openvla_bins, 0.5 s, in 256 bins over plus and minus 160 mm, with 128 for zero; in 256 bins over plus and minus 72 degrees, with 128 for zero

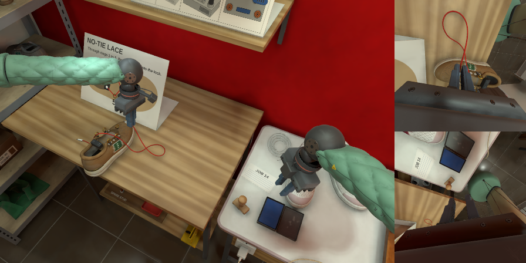R 246 161 803, -25 64 73, 21 77 -60, 24. L -246 -32 1033, -12 78 62, -49 50 -72, 6. Base. Camera 928, -1 -62 -79

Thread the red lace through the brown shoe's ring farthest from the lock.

128 128 128 128 128 128 57 109 132 147 129 128 127 14 128 128 128
